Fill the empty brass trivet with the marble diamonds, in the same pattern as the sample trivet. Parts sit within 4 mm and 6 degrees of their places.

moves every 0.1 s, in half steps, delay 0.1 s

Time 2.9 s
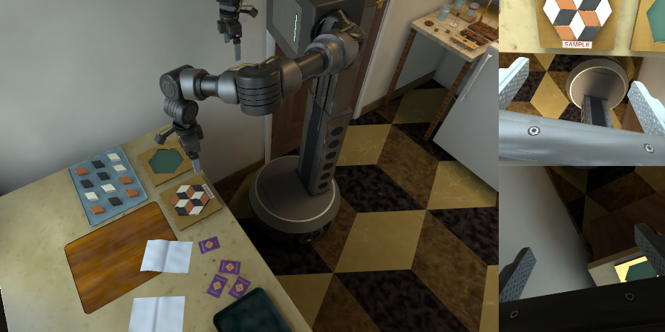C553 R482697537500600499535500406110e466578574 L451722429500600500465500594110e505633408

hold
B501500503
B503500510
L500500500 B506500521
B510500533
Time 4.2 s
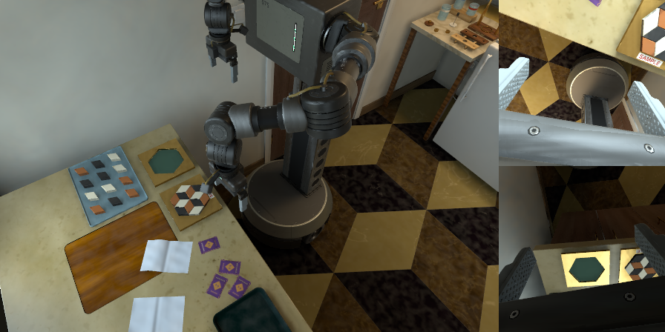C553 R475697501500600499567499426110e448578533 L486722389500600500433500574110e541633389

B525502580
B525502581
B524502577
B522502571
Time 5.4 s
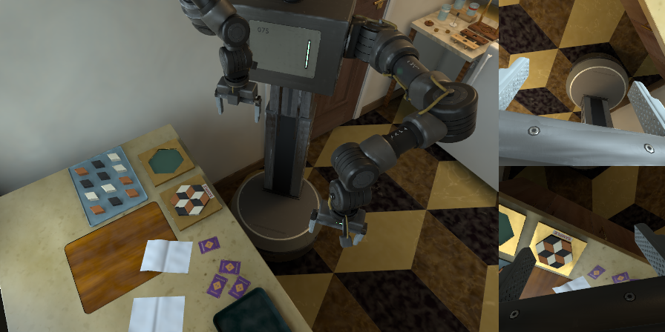C553 R490697450500600500595500469110e451578462 L555722358500600500405500531110e605633387

B500500512
B500500525
L504500503 B500500539
L508502499 B500500550
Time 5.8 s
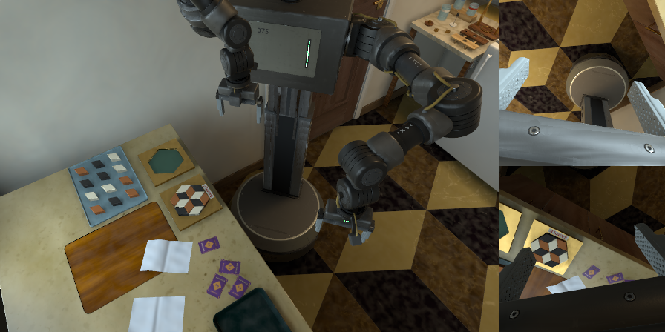C553 R492697448501600499596499474110e453578458 L561722360500600500404500527110e609633389

R508498497 B500501560
L506500501 B500501568
B500501573
B500501577
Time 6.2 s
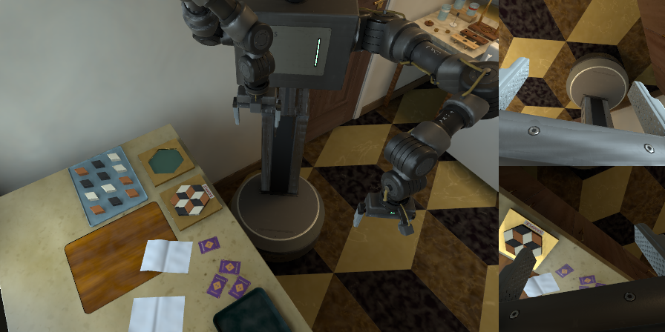C553 R506697441500600500600500491110e464578445 L591722367500600500400500509110e630633403

R500500502 B500501578
B499501577
B499501573
B500501568
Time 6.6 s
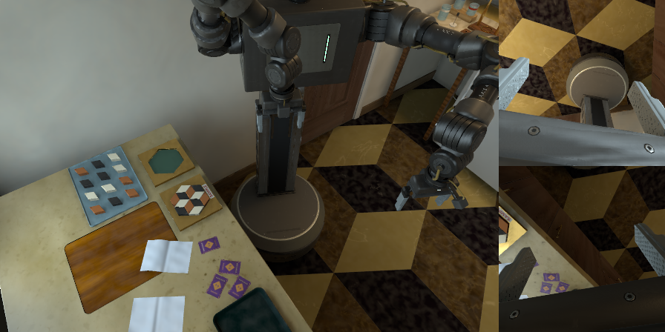C553 R523697437500600500599500514110e482578431 L623722384500600500401500486110e653633428

B500501560
B499501549
R496500499 B499501538
L494498499 B500501526
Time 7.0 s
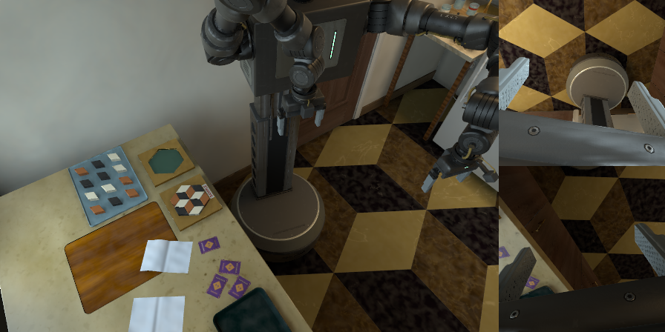C553 R538697436500600500595500532110e500578422 L645722402500600500405500468110e668633454

R496500499 L496500497 B500501513
L497500495
hold
R496500499
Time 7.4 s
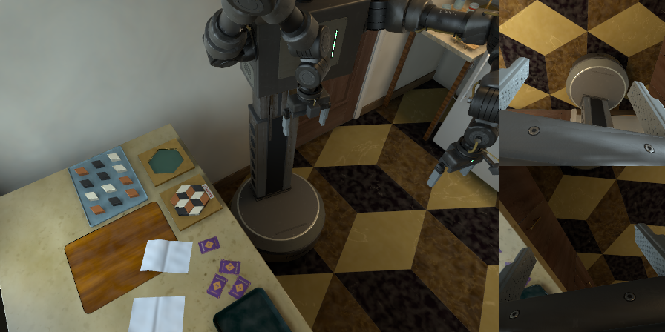C553 R539697436500600500594500534110e502578421 L647722404500600500406500466110e669633457

hold
hold
hold
hold
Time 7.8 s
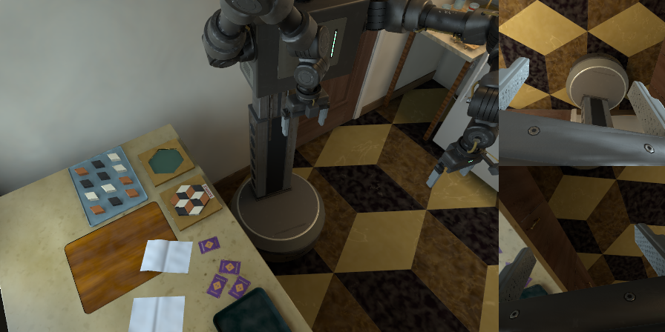C553 R539697436501600500594500534110e502578421 L647722404500600500406500466110e669633457

hold
hold
R500502500 L500502500 B500500500
R500512500e500512500 L500512500e500512500
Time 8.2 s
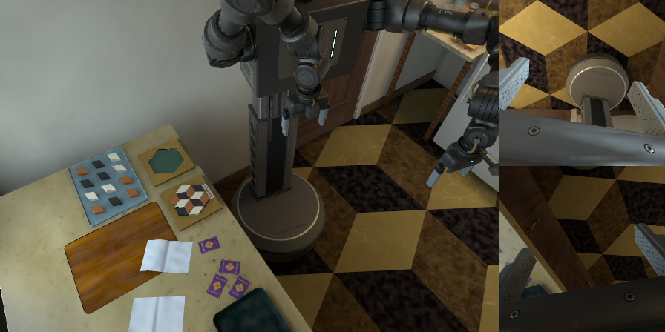C553 R539697436501600500594500534110e502578421 L647722404500600500406500466110e669633457

R500526500e500526500 L500526500e500526500
R500534500e498534502 L500534500e500534500
R500526500e498528502 L500526500e500528500
hold
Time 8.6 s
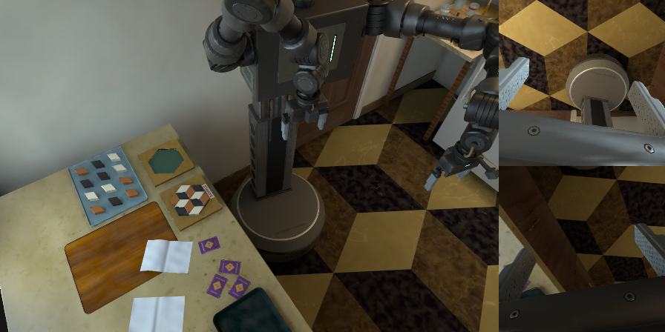C553 R539703436500600500594500534110e502583421 L647727404500600500406500466110e669638457

hold
R498500502
hold
L500502500
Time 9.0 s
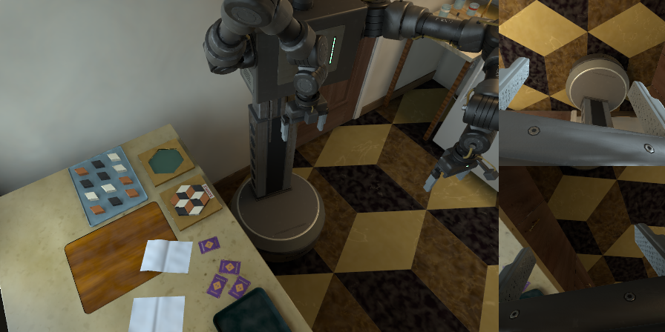C553 R539703436501600500594500534110e502584421 L647728404500600500406500466110e669639457

hold
R502500500
R504500503502504498500
R508498503505508497500
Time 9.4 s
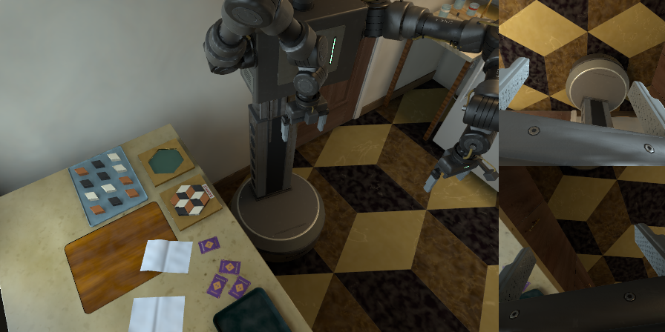C553 R539704436501600500594500534110e502585421 L647728404500600500406500466110e669639457

R512498504509514493500e479516475
R518496505511520492500e471526462
R522496503516524490500e464534452
R526494502520530489500e459538448
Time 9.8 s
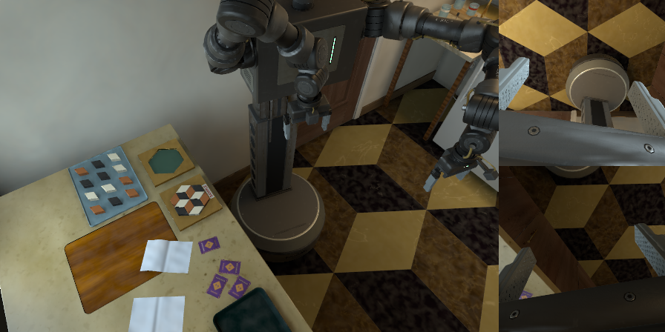C553 R542703437506600506597493523110e498587416 L647728404500600500406500466110e669639457

R528490500524538487500e448550440
R531488496526544488500e440558437
R528486490530550488500e432570436
R525486481536556491500e424580437
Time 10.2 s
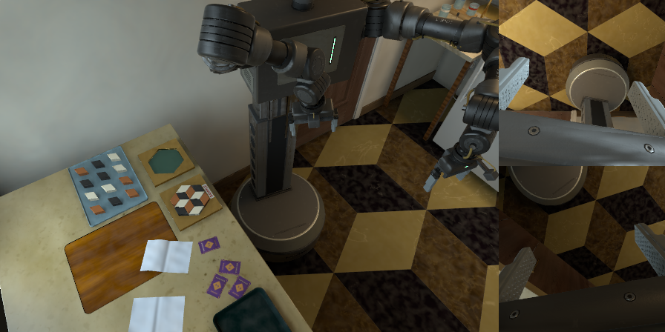C553 R548701436518596519598483493110e488597404 L647728404500600500406500466110e669639457

R520486471540564492500e414592439
R516488458543568494500e407602446
R506490446547574497500e399608459
R493498436550578501500e389614470
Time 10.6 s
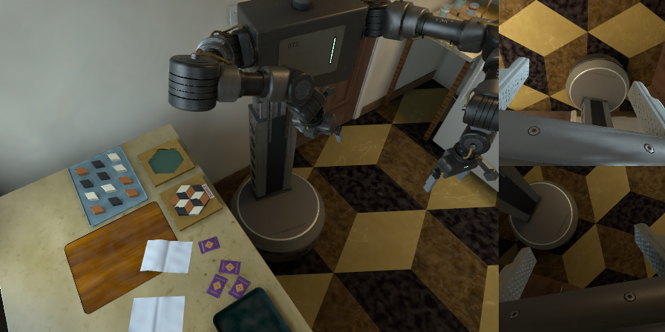C553 R552698429536587534583487445110e471615392 L647728404500600500406500466110e669639457

R478506426554580506500e387616486
R462516416557584508500e380616503
R442526409561588511500e375610525
R423536406563590515500e373604540
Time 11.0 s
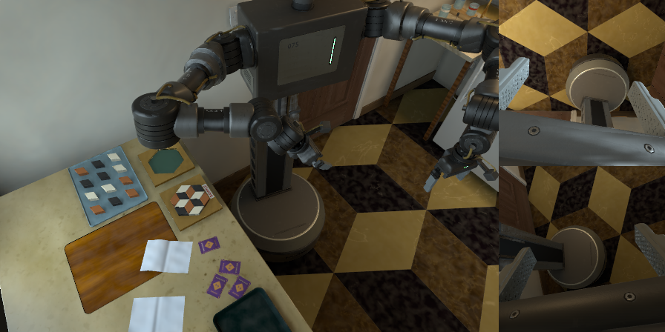C553 R546700413555574539538520409110e448638389 L647728404500600500406500466110e669639457

R400548409564590519500e375598557
R381556416566588522500e381576572
R359564423565590524500e382560588
R344560433561588525500e391536598
